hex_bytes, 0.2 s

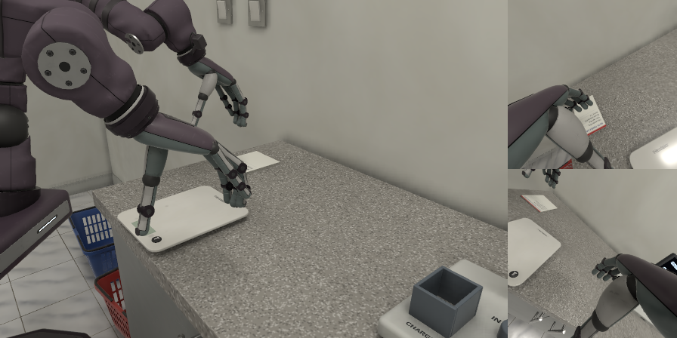R -92 274 486, 7 100 -5, 81 -3 58, 114, tips 15 -24 137, 21 110 141, 4 109 141, -13 110 136, -28 111 118. L -83 272 894, 0 97 -22, -78 -14 -61, 114, tips 15 25 137, 21 -109 140, 4 -109 141, -13 -110 136, -28 -111 118. Camera 1292, 0 40 92, 100 1 0

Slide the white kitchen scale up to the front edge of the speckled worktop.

8008008008008008000008008008008008008008008008008008008008008008007D57CF7B3800800800000800800800800800800800800800800800800800800800
